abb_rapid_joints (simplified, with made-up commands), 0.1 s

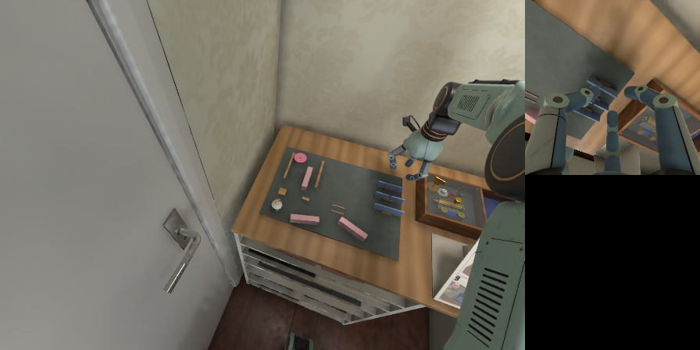R joints 2 45 68 0 59 84, 612 -17 102, 0 0 -100, 7 -100 0, 41, tips 0 -29 147, 24 14 147, -25 14 146. Torso joints 279. Base. Camera 40 236 699, 54 20 -82, 36 -93 0
MoveAbsJ [1.5,45.2,68.5,0.2,58.5,84.1], v10, fine, tool0;
g_MoveTo 41.4;
Set_thumb [0.0,-29.2,146.8];
Set_index [24.4,14.2,146.8];
Set_middle [-24.9,14.3,146.5];
Set_torso [278.9];
Set_base [0.0,0.0,0.0];

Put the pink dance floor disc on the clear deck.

MoveAbsJ [-4.1,45.5,68.9,-0.7,57.8,79.7], v400, fine, tool0;
g_MoveTo 45.6;
Set_thumb [0.0,-30.9,146.8];
Set_index [27.2,15.6,146.6];
Set_middle [-26.1,15.2,146.4];
Set_base [0.1,0.0,0.0];
